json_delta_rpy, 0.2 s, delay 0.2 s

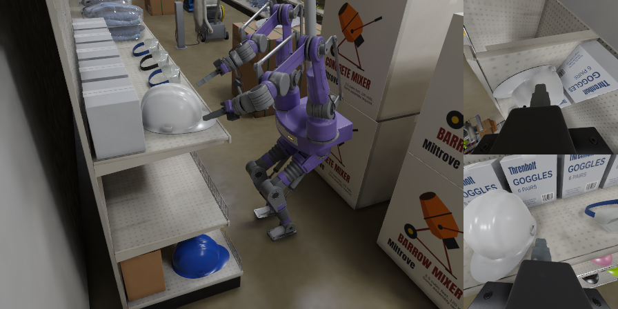R 486 41 928, 84 -12 -52, -27 -94 -22, 0. L 549 330 917, 61 -60 -51, 79 40 48, 0. Camera 920 1479 1559, -32 -77 -56, -93 37 2

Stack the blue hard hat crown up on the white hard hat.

{"right": {"position": {"x": -24.8, "y": 5.5, "z": -0.7}, "rotation": {"roll": 0.1, "pitch": 0.5, "yaw": 1.8}}, "left": {"position": {"x": -46.0, "y": 0.3, "z": -1.5}, "rotation": {"roll": 5.5, "pitch": -3.5, "yaw": -1.4}}}
